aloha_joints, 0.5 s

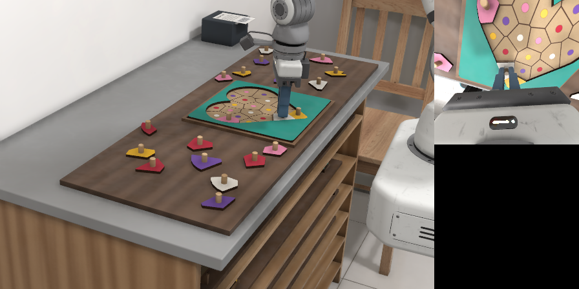R joints 25 29 129 0 21 -49, 423 -171 38, 1 0 -100, 41 -91 1, 9. Torso joints 442. Camera 41 1165 617, 33 -84 -44, -92 -39 4
[0.441, 0.513, 2.255, 0.000, 0.365, -0.862, 0.08, 0.442]

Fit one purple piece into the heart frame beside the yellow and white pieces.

[0.441, 0.493, 2.256, -0.001, 0.383, -0.861, 0.18, 0.442]
